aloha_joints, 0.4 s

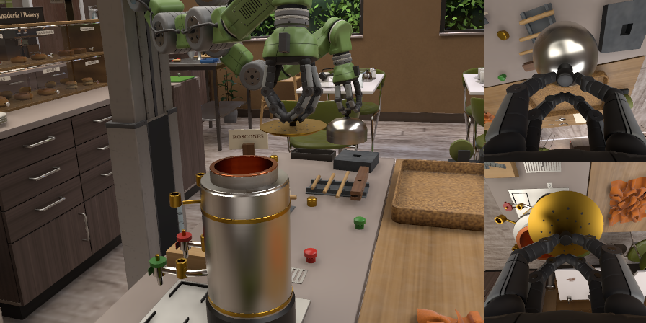R joints 35 49 32 35 117 139 87, 570 -586 1148, 1 -21 -98, 100 2 1, 13, tips 19 -13 146, 18 16 146, -18 6 146, -18 -4 146. L joints 2 4 32 86 126 144 19, 552 196 1000, 20 -5 -98, 24 97 0, 21, tips 19 18 146, 18 -19 146, -18 -5 146, -18 5 146. Torso joints 807. Base. Camera 814 -1413 1331, -36 88 -29, 93 36 -5
[0.029, 0.073, 0.565, 1.507, 2.204, 2.516, 0.332, 0.16, 0.019, 0.018, 0.146, 0.018, -0.019, 0.146, -0.018, -0.005, 0.146, -0.018, 0.005, 0.146, 0.605, 0.860, 0.564, 0.604, 2.039, 2.427, 1.523, 0.10, 0.019, -0.013, 0.146, 0.018, 0.016, 0.146, -0.018, 0.006, 0.146, -0.018, -0.004, 0.146, 0.807, 0.000, 0.000, 0.000]

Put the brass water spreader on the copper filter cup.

[0.029, 0.073, 0.566, 1.505, 2.202, 2.518, 0.330, 0.05, 0.018, -0.004, 0.136, 0.018, 0.013, 0.130, -0.018, 0.023, 0.126, -0.018, -0.025, 0.126, 0.748, 0.784, 0.557, 0.669, 2.108, 2.357, 1.442, 0.00, 0.019, 0.001, 0.139, 0.018, -0.007, 0.136, -0.018, -0.017, 0.133, -0.018, 0.019, 0.132, 0.807, 0.000, 0.000, 0.000]
